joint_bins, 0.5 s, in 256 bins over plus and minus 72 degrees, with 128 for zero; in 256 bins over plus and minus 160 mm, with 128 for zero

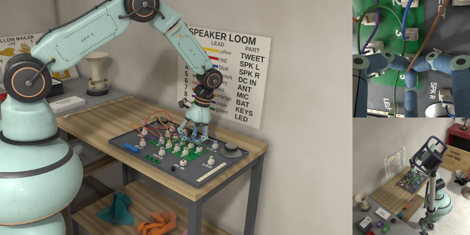R joints 24 49 87 7 51 3, 465 -199 31, -17 13 -98, 83 -52 -22, 7, tips 0 -14 132, 9 5 132, -9 5 131. Torso joints 306. Base. Camera -412 -900 603, 69 61 -39, 67 -74 2

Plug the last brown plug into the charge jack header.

128 126 129 128 129 128 47 128 121 130 137 133 130 120 133 131 128 128 128 128
